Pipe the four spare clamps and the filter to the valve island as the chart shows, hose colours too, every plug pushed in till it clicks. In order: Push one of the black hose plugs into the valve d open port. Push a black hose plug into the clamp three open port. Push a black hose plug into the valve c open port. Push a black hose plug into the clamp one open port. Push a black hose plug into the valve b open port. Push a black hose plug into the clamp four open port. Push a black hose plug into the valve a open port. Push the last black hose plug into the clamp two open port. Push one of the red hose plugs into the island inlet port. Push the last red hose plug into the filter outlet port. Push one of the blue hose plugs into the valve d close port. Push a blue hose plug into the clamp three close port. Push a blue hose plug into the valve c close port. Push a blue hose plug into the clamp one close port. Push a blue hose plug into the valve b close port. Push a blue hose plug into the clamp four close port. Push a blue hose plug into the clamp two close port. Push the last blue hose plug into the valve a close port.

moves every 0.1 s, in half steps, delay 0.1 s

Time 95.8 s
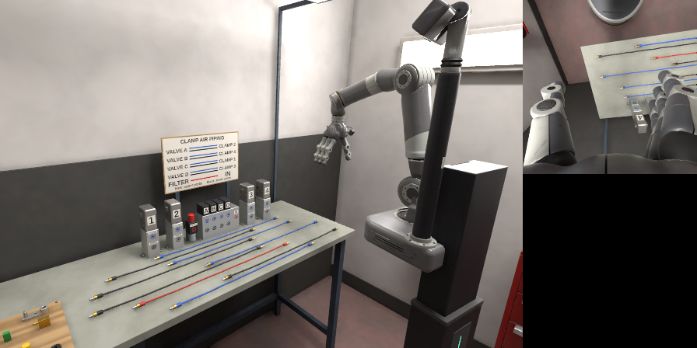C516 R591584614500600500413500450152t500408676i530590678m500590678r470590678e632494526

hold
Ri500503499r500503499
Ri500513494r500513494
Ri500520490r500520490
Ri500528482r500528482
Ri500522485r500522485
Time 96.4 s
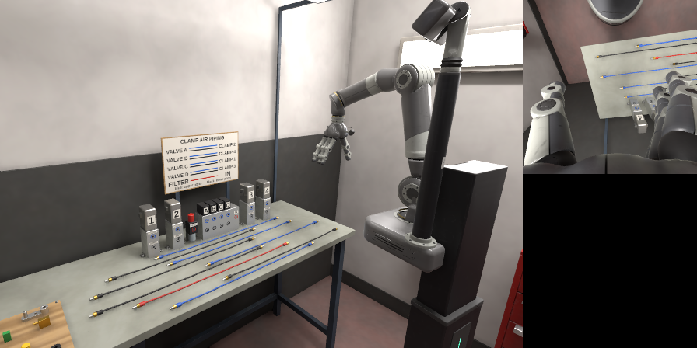C516 R591584614500600500413500450152t500408676i530609669m500590678r470609669e632494526

Ri500515489r500515489
Ri500508494r500508494
hold
hold
B500500503
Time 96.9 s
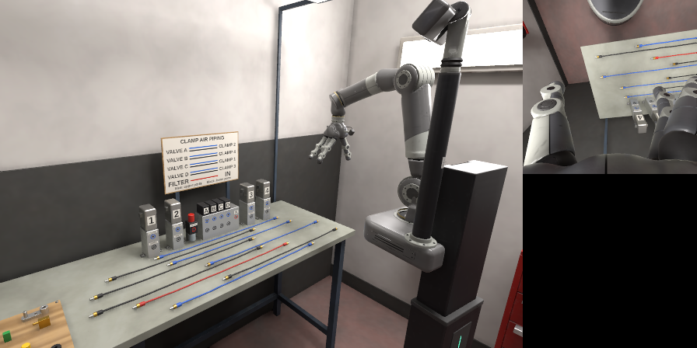C516 R591584614500600500413500450152t500407676i530624658m500590678r470624658e632494526

B500500512
B500500524
R498500498 B500500535
B500500545
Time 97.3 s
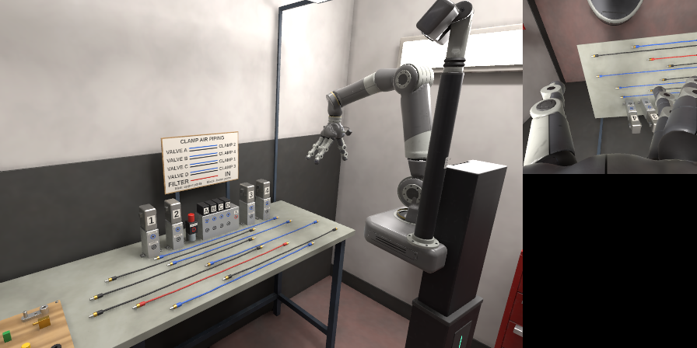C516 R584584609500600500417500445152t500407676i530624658m500590678r470624658e630494525

B500500555
R500500498 B500500562
B500500568
B500500572
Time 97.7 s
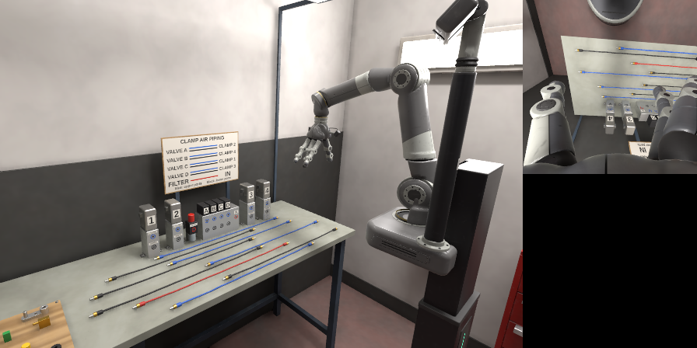C516 R563584594500600500429500430152t500407676i530624658m500590678r470624658e625494520

B500500575
B500500575
B500500574
B500500570
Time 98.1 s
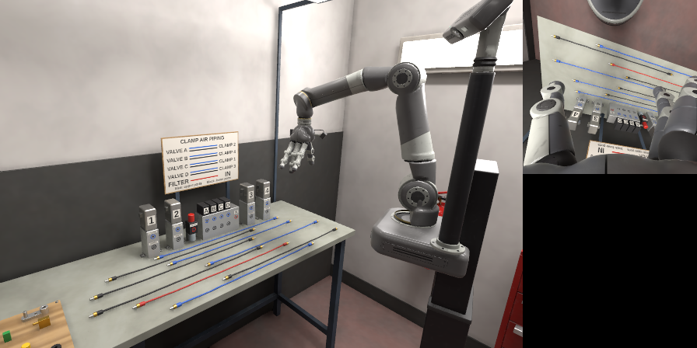C516 R542584571500600500447500415152t500407676i530624658m500590678r470624658e620494513

R500500500 B500500566
B500500560
B500500551
B500500541
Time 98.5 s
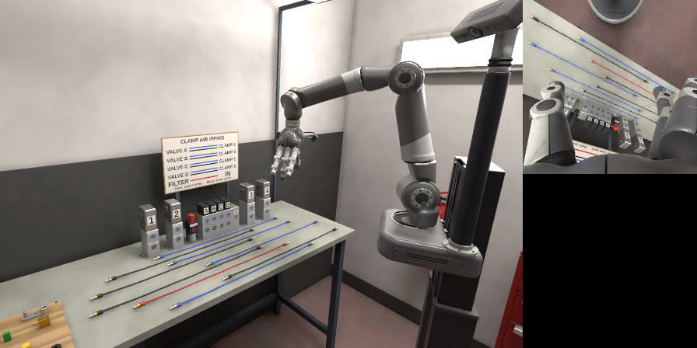C516 R530584549500600500464500407152t500407676i530624658m500590678r470624658e617494507

R500498502 B500500531
B500500520
R500500502 B500500508
R501500504 B506500501
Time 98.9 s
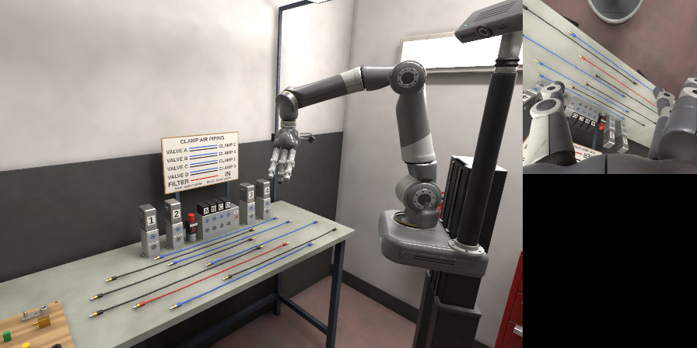C516 R527584541500600500470500405152t500407676i530624658m500590678r470624658e616494505

B518500499
B531500499
B542500499
B551500500
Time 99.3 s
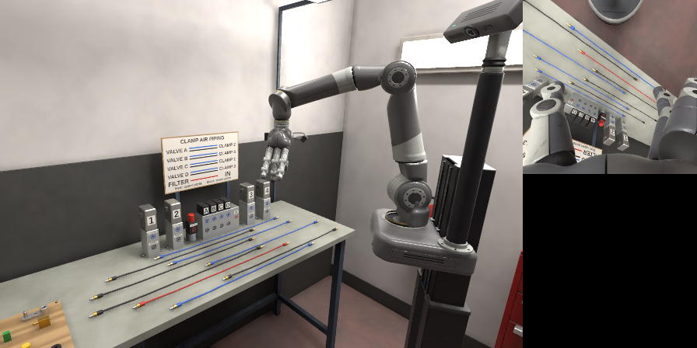C516 R515584546500600500470500405152t500407676i530624658m500590678r470624658e604494509

B557500500
B560500500
R498502500 B560500500
B557500500
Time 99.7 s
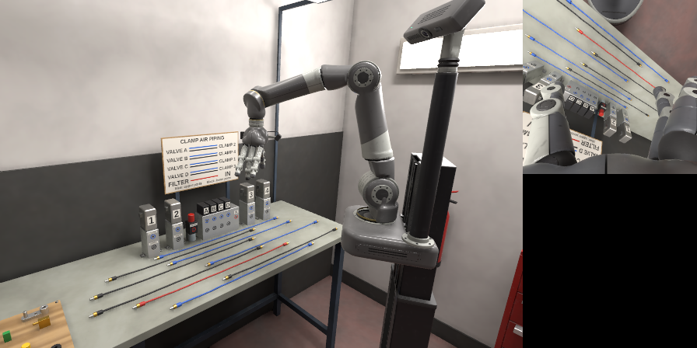C516 R490584554500600500470500405152t500407676i530624658m500590678r470624658e579494517

B550500500
B540500500
B529500500
B516500500
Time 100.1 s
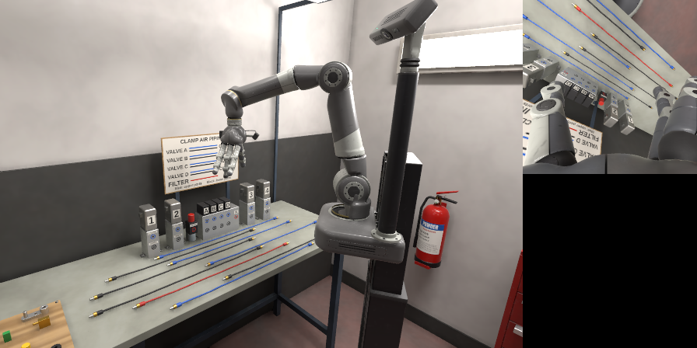C516 R472584559500600500470500405152t500407676i530624658m500590678r470624658e561494522

hold
hold
hold
hold
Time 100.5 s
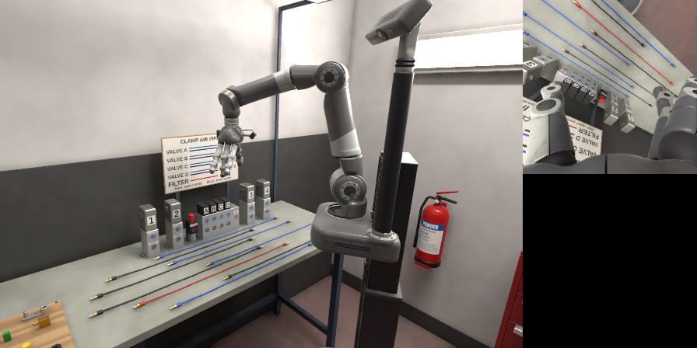C516 R471584560500600500470500405152t500407676i530624658m500590678r470624658e560494523

hold
hold
hold
hold
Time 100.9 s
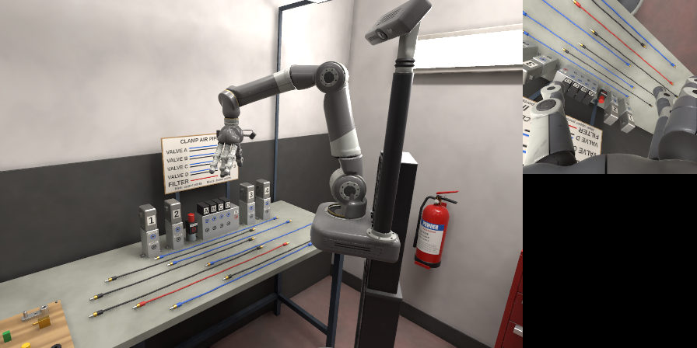C516 R471584560500600500470500405152t500407676i530624658m500590678r470624658e560494523

R504520511497488497500t500503500m500497500
R511540524496474493500t500512500m500489500
R515558540496462489500m500488500
R518572547495452487500t500510499m500489499
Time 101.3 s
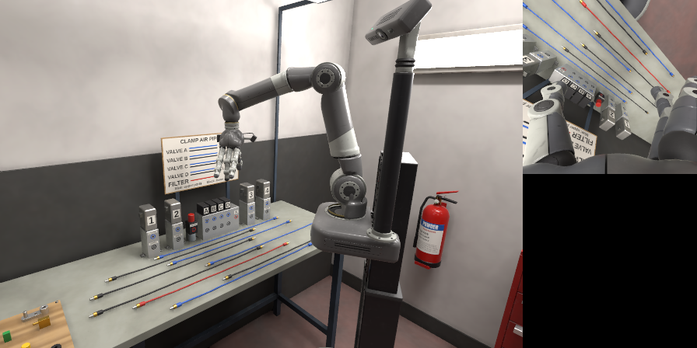C516 R473592565506600498488498401140t500417677i530624658m500581679r470624658e555496525

R521578549497448484500t500508499m500490499
R521578549499448484500t500507500m500489500
R521578549501448484500t500507500m500488500
R520578547503446485500t500507500m500487500
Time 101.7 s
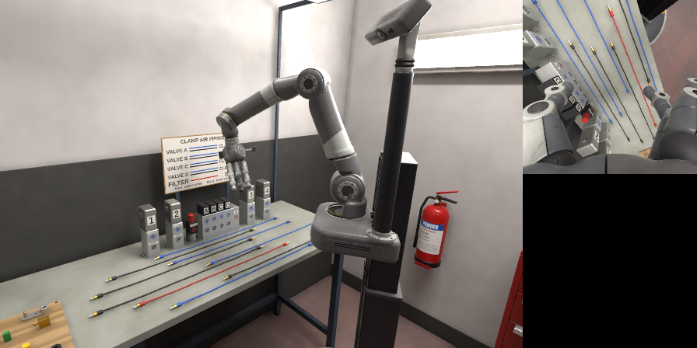C516 R478610576519598500528495404119t500425676i530624658m500568678r470624658e543501530

R521578549505446485500t500507500m500488500
R521578549505448485500t500508500m500488500
R521578549507448486500t500508499m500488500e468522523
R521578549510446488500t500509499m500488497e482518541
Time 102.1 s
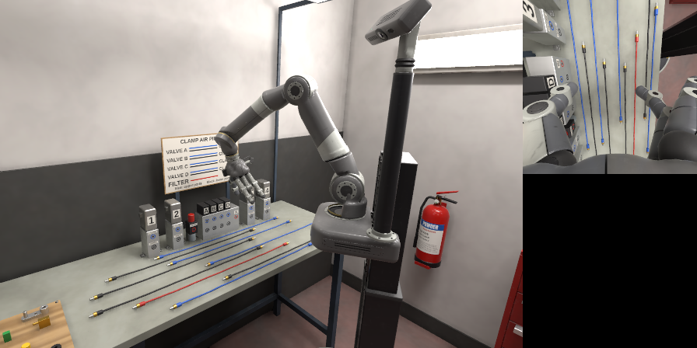C516 R483628587528595513564492424097t500433676i530624658m500553678r470624658e534506536

R523580548512446489500t500509500m500488492e485520546
R521586549512448489500t500510500m500488487e479524535
R518598545512448491500t500510500m500488485
R517606543513448493500t500510500m500489489
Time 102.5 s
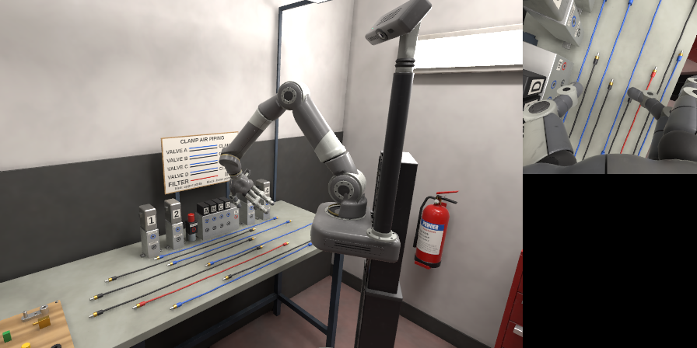C516 R488648599527591532589489456070t500443676i530623658m500537666r470623658e528512544

R517600539513454495500t500509498m500489495
R515588534512462498500t500512490m500490498
R511570524510472498500t500512487m500488500
R507548515508480498500t500512484m500495500
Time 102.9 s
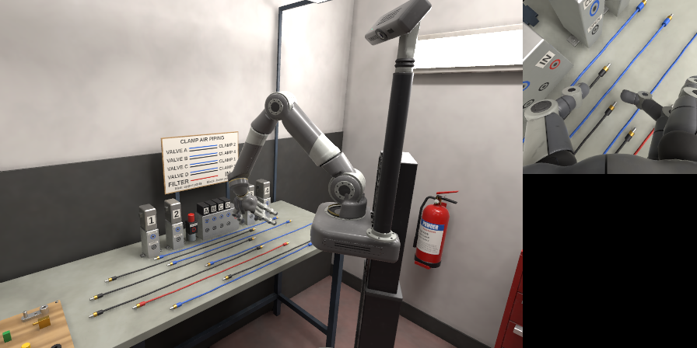C516 R491668607519587546598487483044t500457669i530623658m500524660r470623658e517522546

R502522508504490501500t500511489m500495500
Rt500509494
Rt500507498
Rt500506500
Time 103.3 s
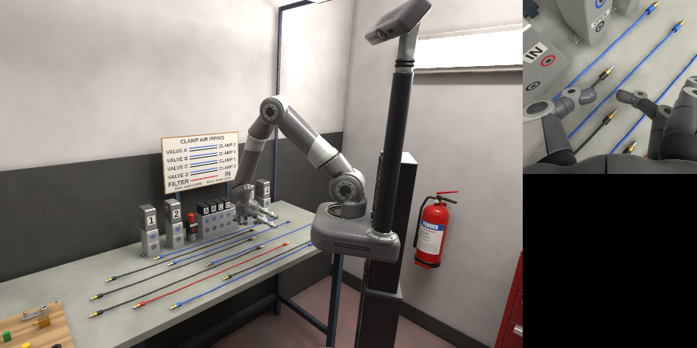C516 R492671608517586548598488487028t500469657i530623658m500520660r470623658e515524545

Rt500505501
R500500500t500506501
Rt500505500
Rt500505500
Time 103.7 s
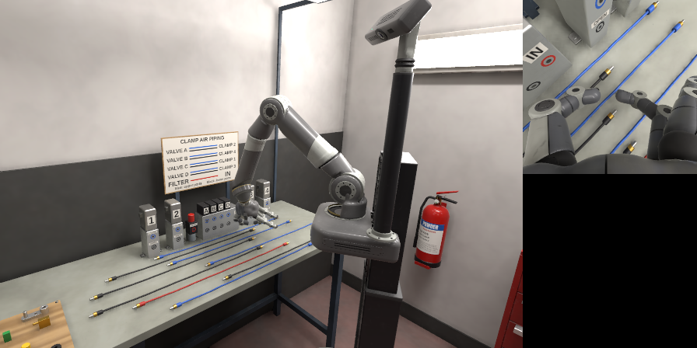C516 R492671608517586548598488487021t500475658i530623658m500519660r470623658e515524545

R497502503t500501499m500497499
R487514515t500504498i500498501m500491496r500498501
R477528527t500501499i500501499m500497499r500501499
R477540527t500505498i500499501m500493497r500499501
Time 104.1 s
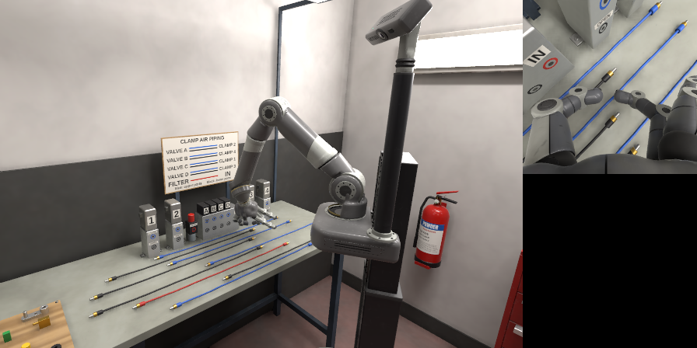C516 R489674611517586548598488487013t500478657i530620661m500514658r470620661e512527547

R485542517t500501501i500503497m500505502r500503497
R493538508i500505496m500505502r500505496
R497534503
R498528502
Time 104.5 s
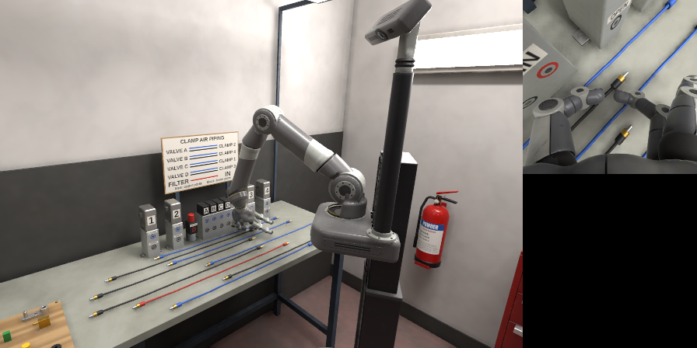C516 R487683613517586548598488487015t500479658i530622660m500518659r470622660e507535550

R500520500
R502512500
hold
Rm500501501
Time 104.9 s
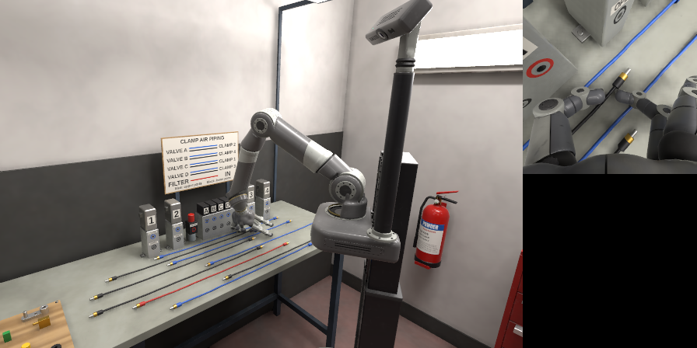C516 R486684614516586548599489487015t500480656i530623658m500518660r470623658e506536549

Rt500498503
hold
hold
Rt500503502m500495500
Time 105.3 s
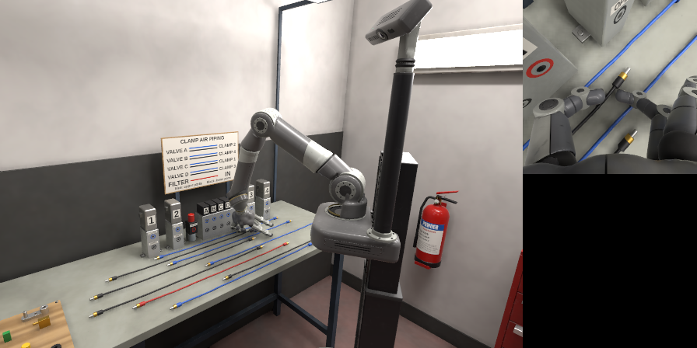C516 R486684614516586548599489487016t500480657i530623658m500519660r470623658e506536549

Rt500504502
Rt500504501m500495499
Rt500503501m500495500
Rt500503501m500495500
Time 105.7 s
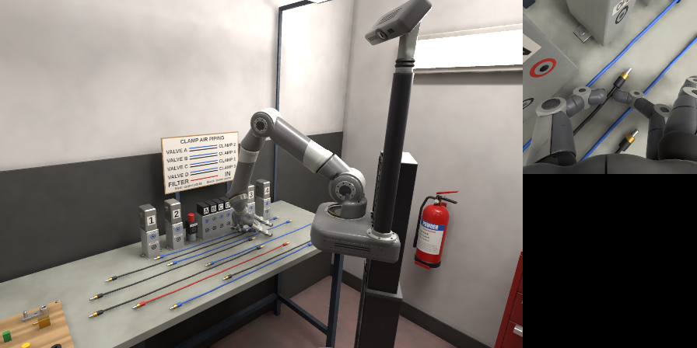C516 R486684614516586548599490487008t500483657i530623658m500514660r470623658e506536549

Rm500495500
R506510499t500503501m500494500
Rt500503500m500494499
Rt500504501m500494499
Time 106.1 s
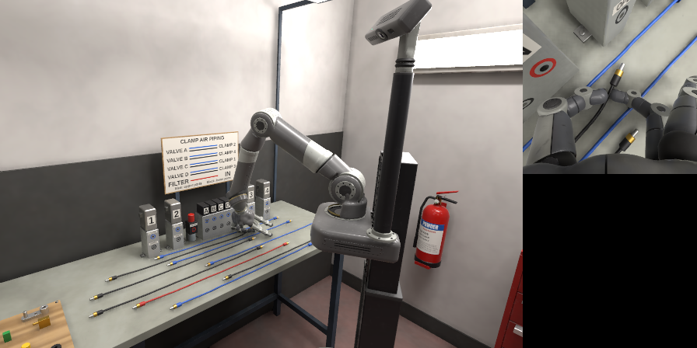C516 R486684614516586548599489487001t500485657i530623658m500509661r470623658e506536549

Rt500499501m500493499
Rt500503499i500501499m500491495r500501499
Rt500512493i500498502m500479485r500498502
Rt500520488i500494505m500470475r500494505
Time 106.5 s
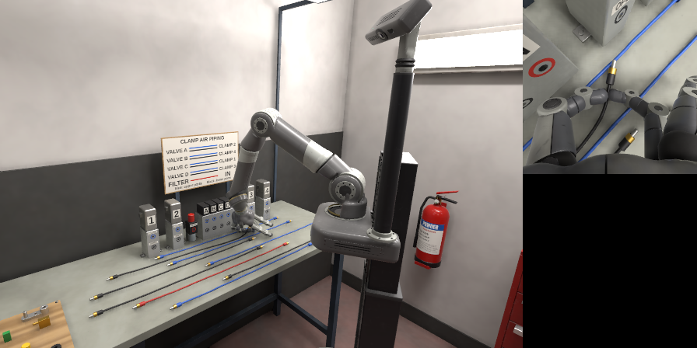C516 R486685614516586548599489487000t500485657i530622659m500507661r470622659e506536549

Rt500521487i500491507m500468473r500491507
R506506499i500491507r500491507
R506496499i500492506r500492506
R502482500t500521487i500492505m500467473r500492506
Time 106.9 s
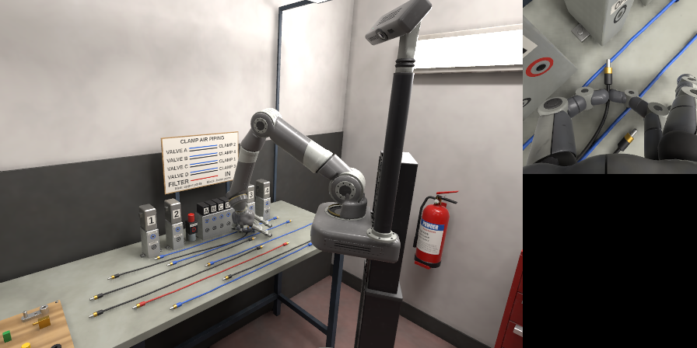C516 R487684613517586548598488487000t500486657i530613667m500507661r470616664e507536550

R500466500t500521486i500493505m500467472r500492506
R502454500t500520487i500494504m500468474r500492505
R502454500t500517489i500492505m500472478r500493505
R498462500t500514491i500495503m500476483r500494504
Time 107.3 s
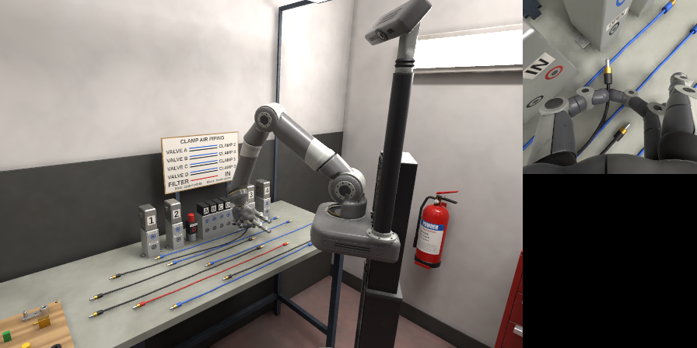C516 R487675613517586548598488487000t500487658i530605672m500507662r470606671e512529549

R498480500t500513492m500478484r500495503
Rt500515490m500475481r500500499
R500500500t500517489i500501499m500472478r500503498
Rt500519487m500469475r500501499
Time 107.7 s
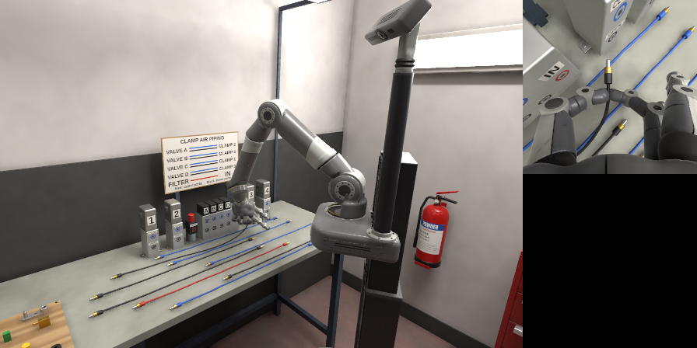C516 R487673613517586548598488487000t500487658i530602674m500507662r470603673e513528549

Rt500522484m500466470r500497502
Ri500498501m500465470r500497501
Rr500498501
Ri500497501r500499500
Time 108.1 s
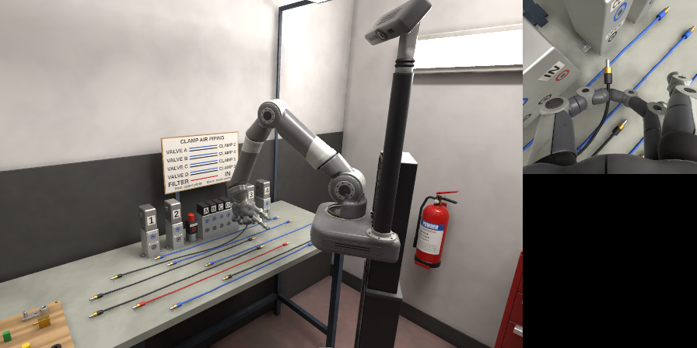C516 R487673613517586548598488487000t500487658i530602674m500506662r470602674e513528549

Rr500497501
Ri500498501
Rt500523484i500496501r500496502
Rr500496502
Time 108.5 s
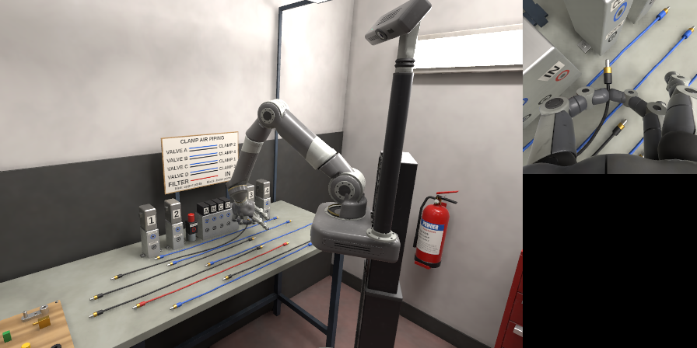C516 R487673613517586548598488487000t500487659i530599675m500506662r470598675e513528549

Ri500497501m500465469
Ri500498501
hold
R499490496500496500500r500499500
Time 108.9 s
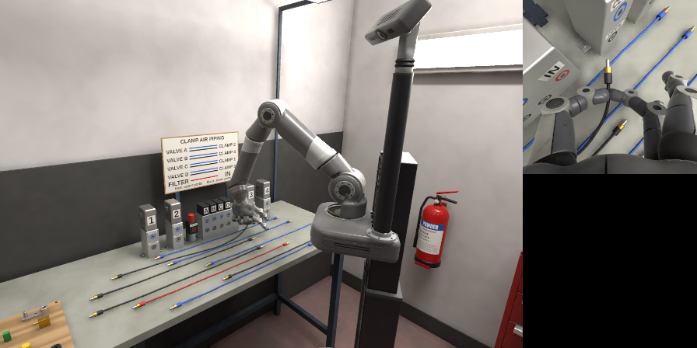C516 R487673613517586548598488487000t500487659i530595676m500507663r470595676e513528549

R495468485499484496500
R490450473499472494500
R486448464501462494500
R483462461500456492500
